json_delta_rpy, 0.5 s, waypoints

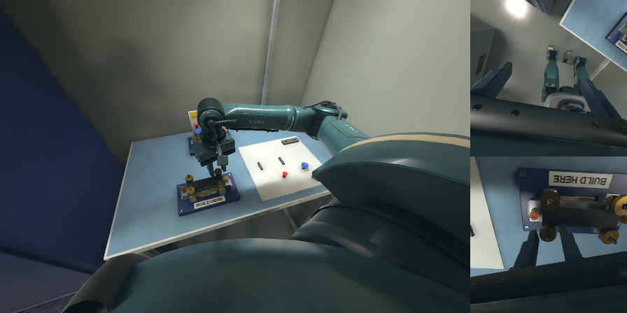R 402 -186 76, 0 0 -100, 3 100 0, 33. L 300 217 337, 0 0 -100, 0 -100 0, 110. Base. Head -34 46. Camera 96 -46 479, 58 -40 -71, -57 -82 0

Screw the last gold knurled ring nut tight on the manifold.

{"right": {"position": {"x": -0.5, "y": -1.0, "z": -0.5}, "rotation": {"roll": -0.1, "pitch": 0.6, "yaw": 68.0}}, "left": {"position": {"x": -0.3, "y": -0.1, "z": 0.4}}, "base": {"forward": -0.4, "left": -0.2, "turn_left": 0.0}, "head": {"pan": 0.1, "tilt": -0.1}}
